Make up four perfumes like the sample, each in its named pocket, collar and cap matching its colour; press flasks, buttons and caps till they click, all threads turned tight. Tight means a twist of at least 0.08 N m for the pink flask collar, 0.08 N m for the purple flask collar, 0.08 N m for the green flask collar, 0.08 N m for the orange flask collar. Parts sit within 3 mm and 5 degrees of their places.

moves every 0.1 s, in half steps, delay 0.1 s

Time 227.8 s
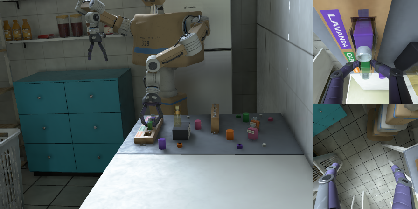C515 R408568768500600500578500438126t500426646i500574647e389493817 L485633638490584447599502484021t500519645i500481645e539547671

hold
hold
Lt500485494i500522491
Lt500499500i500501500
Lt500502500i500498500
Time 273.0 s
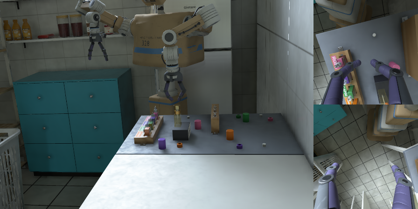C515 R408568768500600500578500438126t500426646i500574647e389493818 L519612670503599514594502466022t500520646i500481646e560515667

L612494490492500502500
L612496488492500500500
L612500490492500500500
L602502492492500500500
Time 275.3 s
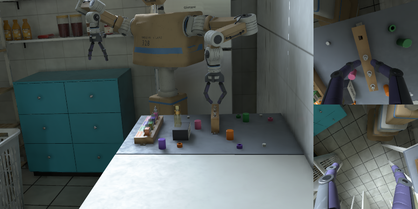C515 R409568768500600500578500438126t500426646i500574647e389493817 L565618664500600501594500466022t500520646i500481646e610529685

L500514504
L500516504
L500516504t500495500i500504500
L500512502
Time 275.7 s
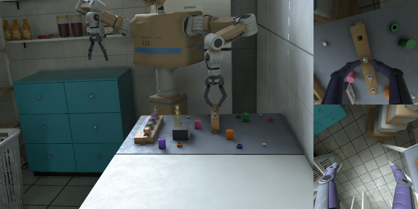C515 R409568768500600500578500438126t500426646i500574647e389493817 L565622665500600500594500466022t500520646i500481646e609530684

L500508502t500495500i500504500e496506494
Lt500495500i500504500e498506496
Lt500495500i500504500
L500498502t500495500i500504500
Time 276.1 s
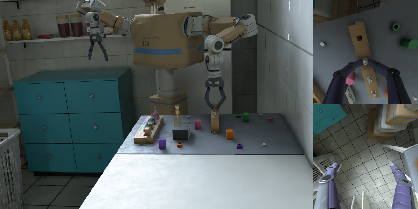C515 R409568768500600500578500438126t500426646i500574647e389493817 L565624664500600500594500465011t500513646i500486646e609531684

Lt500499499i500502499
Lt500497498i500507497
Lt500494497i500510496
hold
hold
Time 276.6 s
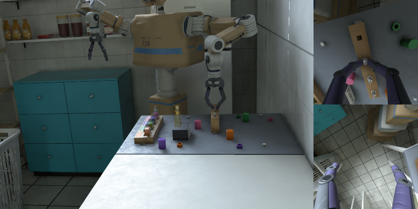C515 R409568768500600500578500438126t500426646i500574647e389493817 L565624664500600500594500466008t500512646i500487646e609531684

L500478504
L500460504
L500458504
L500466502
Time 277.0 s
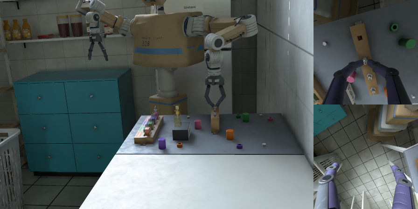C515 R409568768500600500578500438126t500426646i500574647e389493817 L565620664500600500594500466007t500511645i500487646e610531685

L500468502
L500470502t500496498i500507497
L496470504t500498499i500504499
Re498500498 L498470504e494478496
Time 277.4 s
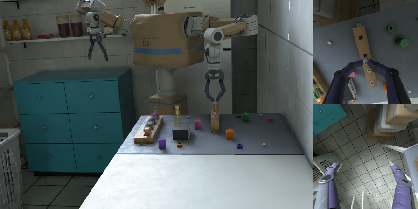C515 R409568768500600500578500438126t500426646i500574647e389493817 L565614664500600500594500466007t500511645i500487646e611530686

L484460500i500503499e484460488
L460446496e464448474
L432450494e438444458
L410466490e418440452
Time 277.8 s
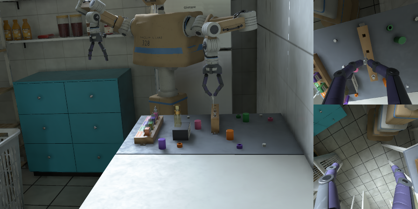C515 R409568768500600500578500438126t500426646i500574647e388493817 L561606664500600499594500466008t500512646i500487646e608524683

L396480490
L398486490t500497499i500505498
L398488490t500496499i500506498
L394490490i500507497
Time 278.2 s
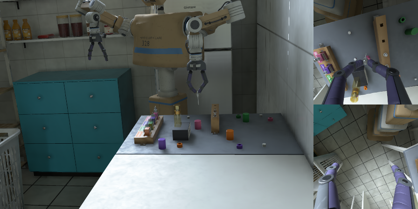C515 R408568768500600500578500438126t500426646i500574647e389493817 L541601661501600500594499466008t500512646i500487646e589512674

L394492490t500495498i500508497
L396494490t500494498i500509497
L396496490
L398496490e394494502
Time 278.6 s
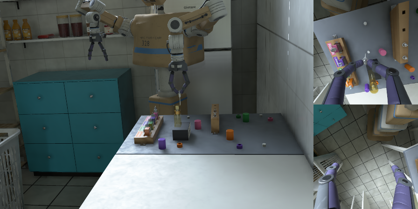C515 R408568768500600500578500438126t500426646i500574647e389493817 L519600659501600500594499466007t500511646i500487646e567508670

L404498490
L410502490
L420506492
L434510492
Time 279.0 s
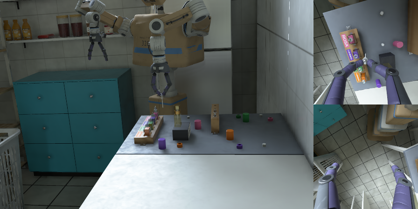C515 R408568768500600500578500438126t500426646i500574647e389493817 L498600656501600500594500466007t500511646i500487646e546508671

L458514496
L480520498
L496518500t500496499i500506498
Lt500498499i500504499
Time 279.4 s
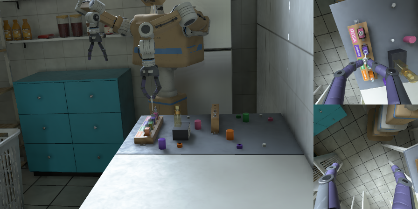C515 R408568768500600500578500438126t500426646i500574647e389493818 L487604655500600500594500466007t500511646i500487646e535512673

hold
hold
hold
L502498502
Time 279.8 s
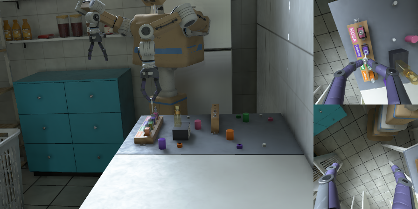C515 R408568768500600500578500438126t500426646i500574647e389493818 L487605655500600500594500465008t500512646i500487647e535513673

hold
L504498502
hold
L504498502
hold
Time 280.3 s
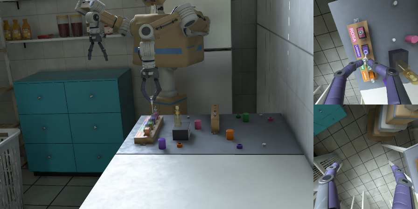C515 R408568768500600500578500438126t500426646i500574647e389493818 L487605655500600500594500466008t500512646i500487647e535513673

hold
L504504500504500502500
L504510498508500502500
L504518498506500502500
L502524500
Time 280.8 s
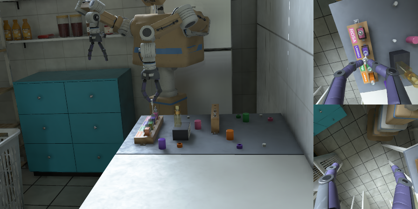C515 R408568768500600500578500438126t500426646i500574647e389493818 L488607655499600503594502466008t500512646i500487647e535514672

L502532502
L502536502
L502534502
L502530502
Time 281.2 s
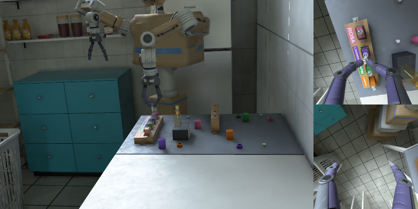C515 R408568768500600500578500438126t500426646i500574647e389493818 L488614654499600504594502466008t500512646i500487647e534519672

L504524502
L502518502
L502516502
L502514502
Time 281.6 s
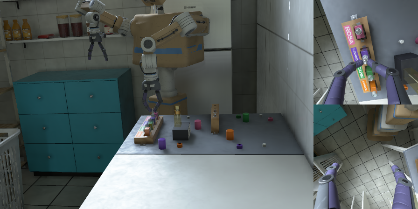C515 R408568768500600500578500438126t500426646i500574647e389493818 L488620655499600504594502466008t500512646i500487647e534523671

L504512502
L504508502
L502504502
hold
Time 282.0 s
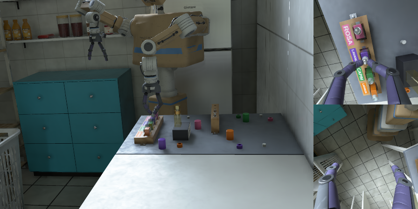C515 R408568768500600500578500438126t500426646i500574647e389493818 L488622655499600504594502466008t500512646i500487647e533525671

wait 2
Lt500499500i500501500
Lt500501500i500499500
Lt500503500i500497500
Lt500505500i500495500
Lt500507500i500494500
Lt500505500i500496500
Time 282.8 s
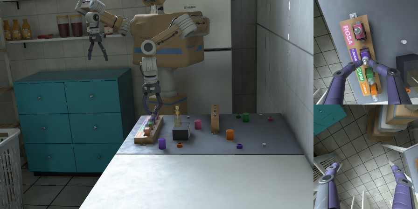C515 R408568768500600500578500438126t500426646i500574647e389493817 L488623655499600504594502466014t500515646i500485647e533525671

hold
hold
hold
L506474500
L514454500
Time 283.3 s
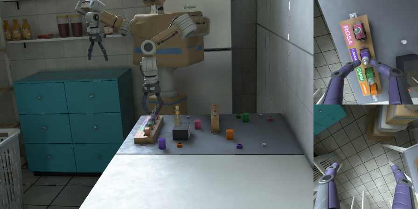C515 R408568768500600500578500438126t500426646i500574647e389493818 L488622655499600504594502466022t500520646i500481647e533525671

L546452500
L578464498
L602474496498500500500
L610484496
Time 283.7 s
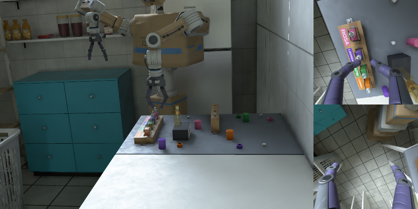C515 R408568768500600500578499438126t500426646i500574647e389493818 L496614654498600503594502466022t500520646i500481647e544519669

L612488496500500498500
L610490496
L610492496500500498500
L612494496
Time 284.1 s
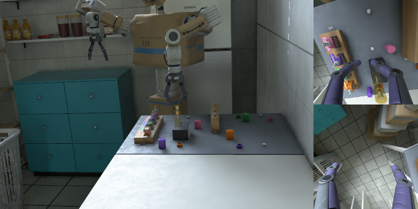C515 R408568768500600500578500438126t500426646i500574647e389493818 L519612652498600502594502466022t500520646i500481647e566517667

L610496496
L612498496498500498500
L606500496
L598504498
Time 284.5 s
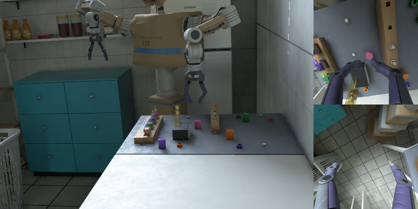C515 R409568768500600500578500438126t500426646i500574647e388493817 L542611651499600501594502466022t500520646i500481647e587519672

L584508498
L564512498
L540516498498498496500
L518520502
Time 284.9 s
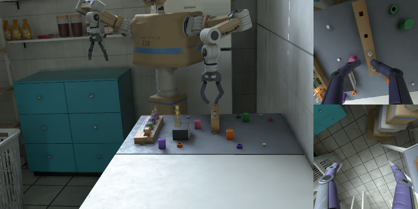C515 R409568768500600500578500438126t500426646i500574647e389493817 L560613650499600501594502465022t500520646i500481647e601524678

L506514504
hold
hold
hold
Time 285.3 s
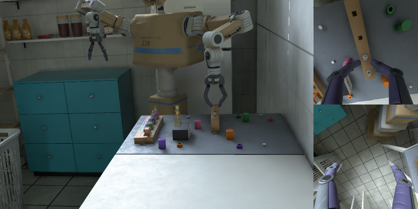C515 R409568768500600500578500438126t500426646i500574647e388493817 L563617650500600500594500466022t500520646i500481647e602525679

hold
hold
L498494502
L496494502
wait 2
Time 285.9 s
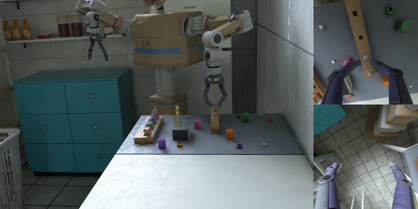C515 R409568768500600500578500438126t500426646i500574647e389493817 L562616650500600500594500466022t500520646i500481647e601525678

hold
L500504504
L500510504
L500512504
L500514504e498512496
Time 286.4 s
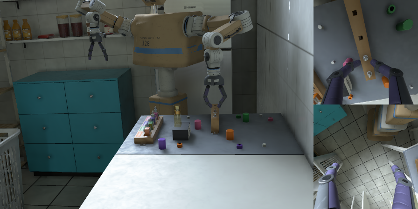C515 R409568768500600500578500438126t500426646i500574647e389493817 L562618650500600500594500466022t500520646i500481647e601525678

L500518502e500514496
L500520502t500495500i500505500
L500514504
L500506504t500495500i500505500
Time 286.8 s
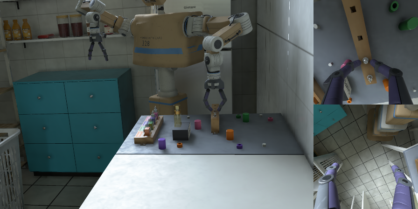C515 R409568768500600500578500438126t500426646i500574647e389493817 L562623650500600500594500466018t500517646i500483647e600528678

L500502504t500495500i500505500
Lt500495500i500505500
Lt500495500i500505500
Lt500498499i500504498
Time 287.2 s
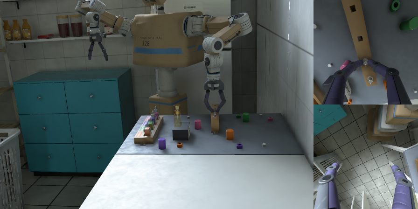C515 R409568768500600500578500438126t500426646i500574647e389493817 L562623650500600500594500466009t500512646i500487647e600528678

Lt500495497i500509496
Lt500494496i500510495
Lt500493497i500510496
hold
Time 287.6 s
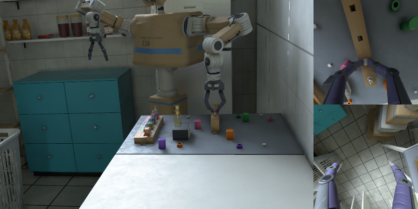C515 R409568768500600500578500438126t500426646i500574647e389493817 L562624650500600500594500466007t500512645i500488646e600528678

L500492502
L500476502
L500456502
L500430504
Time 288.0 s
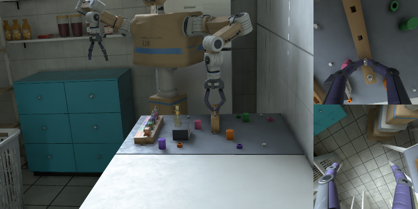C515 R409568768500600500578500438126t500426646i500574647e389493817 L562621650500600500594500466007t500512646i500488646e601528678

L494414506
L468420512500500500500
L438438520
L412458524e438452468
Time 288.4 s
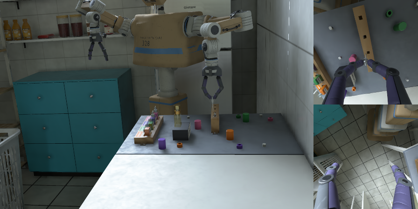C515 R409568768500600500578500438126t500426646i500574647e389493817 L558605651499600499594500466007t500512646i500488646e602525679

L400476524
L392482518
L390486512
L392488502
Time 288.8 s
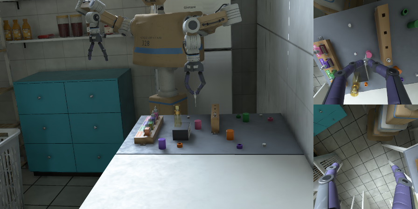C515 R408568768500600500578500438126t500426646i500574647e388493817 L537601655501600500594499466007t500512646i500488646e587516672

L394492496
L396494486
L394494476e388492496
L400496468e388492506
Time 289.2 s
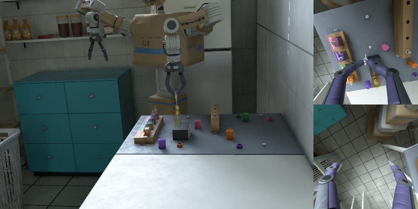C515 R408568768500600500578500438126t500426646i500574647e389493817 L514600653501600500594500466007t500512646i500488646e565513668

L402498460e380502515
L412500454
L422504452
L436508456
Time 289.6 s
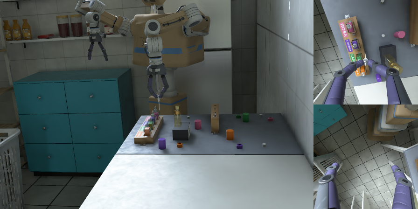C515 R408568768500600500578500438126t500426646i500574647e389493817 L494600644500600501594500466007t500512646i500488646e541513671

L450510462
L470514476
L486518488496502502500
L500514496
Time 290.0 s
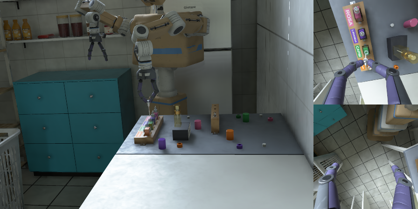C515 R408568768500600500578500438126t500426646i500574647e389493817 L484603637500600501594500466007t500512646i500488646e521521678

hold
hold
hold
hold
hold
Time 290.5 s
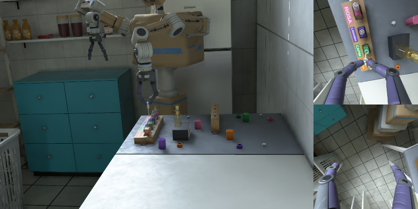C515 R408568768500600500578500438126t500426646i500574647e389493818 L483605637500600500594500466007t500512646i500488646e520523679

L508498504
L512500504
hold
L506498506
hold
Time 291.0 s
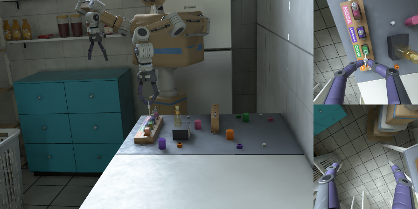C515 R408568768500600500578500438126t500426646i500574647e389493818 L484605636500600500594500466007t500512646i500488646e521522678

hold
L506504506502500500500
L508510506504500502500
L506518506
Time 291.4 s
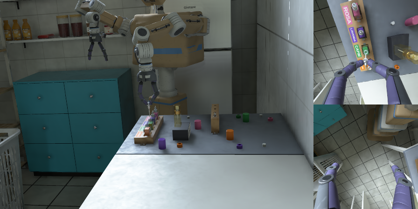C515 R408568768500600500578500438126t500426646i500574647e389493818 L484605637500600500594500466007t500512646i500488646e521523678

L506526504
L506534504
L504538504
L504534504
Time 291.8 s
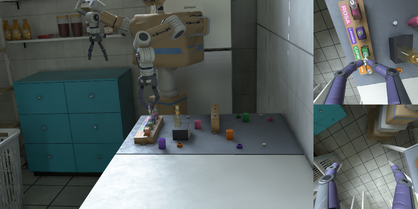C515 R408568768500600500578500438126t500426646i500574647e389493818 L485611637499600502594501466007t500512646i500488646e521527678

L504528504
L504524504
L504518504
L504516506
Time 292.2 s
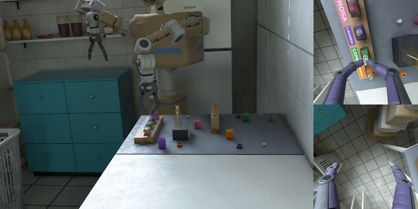C515 R408568768500600500578500438126t500426646i500574647e389493818 L485618637499600502594501466007t500512646i500488646e520532678

L504512504
L504510504
L504508504
hold
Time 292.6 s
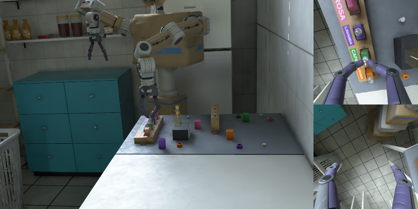C515 R408568768500600500578500438126t500426646i500574647e389493818 L485621637499600502594501466007t500512646i500488646e519534679

L504500504
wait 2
Lt500495498i500507497
Lt500498499i500502499
Lt500501500i500499500
Lt500503500i500497500
Lt500505500i500495500
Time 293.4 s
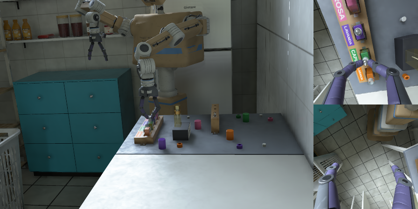C515 R408568768500600500578500438126t500426646i500574647e388493818 L485622637499600501594501466009t500512646i500487646e519535679

Lt500507500i500494500
Lt500505500i500496500
hold
hold
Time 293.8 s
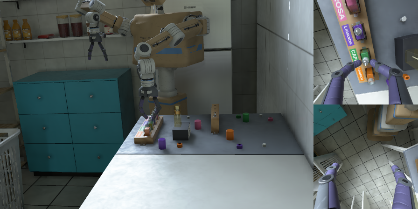C515 R408568768500600500578500438126t500426646i500574647e389493818 L485622637499600501594501466021t500519646i500482646e519535679

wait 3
L506496506
hold
L504496506
hold
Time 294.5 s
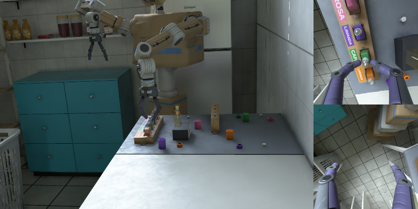C515 R408568768500600500578500438126t500426646i500574647e389493818 L485622637499600502594501466022t500520646i500481646e519535679

L504496504
L504492504
L506476506
L512460508502504500500
L538458520504514498500
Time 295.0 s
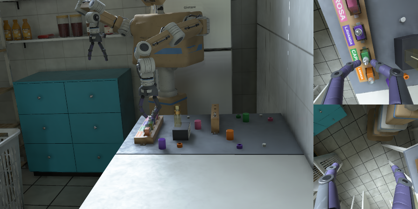C515 R408568768500600500578500438126t500426646i500574647e389493818 L485620637499600501594502465022t500520646i500481646e520533678

L564464534508524496500
L586474540508528496500
L600482540510528494500e592462470
L604486532510528494500
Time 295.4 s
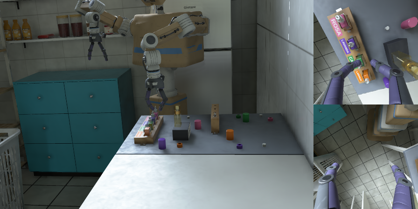C515 R408568768500600500578499438126t500426646i500574647e388493818 L496613642501600505588501453022t500520646i500481646e535524671

L604488526510526494500
L604492518508526494500
L604494508508526494500
L604496498508526492500
